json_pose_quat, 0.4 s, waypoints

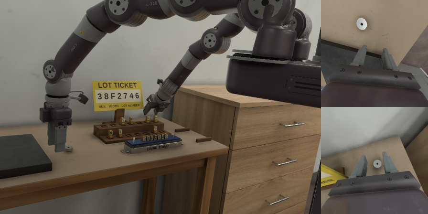R 644 -332 832, 63 -38 -67, -51 -86 1, 46. L 590 268 829, 5 -3 -100, -95 32 -6, 45. Base. Camera -80 825 1147, 49 -85 -21, -85 -52 10
{"right": {"position": [0.644, -0.332, 0.832], "rotation": [0.112, 0.882, -0.241, 0.389], "gripper": 0.046}, "left": {"position": [0.590, 0.268, 0.829], "rotation": [0.010, -0.583, 0.812, -0.027], "gripper": 0.045}, "base": [0.000, 0.000, 0.000]}

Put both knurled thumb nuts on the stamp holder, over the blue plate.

{"left": {"position": [0.602, 0.235, 0.830], "rotation": [0.013, -0.774, 0.599, -0.204]}}
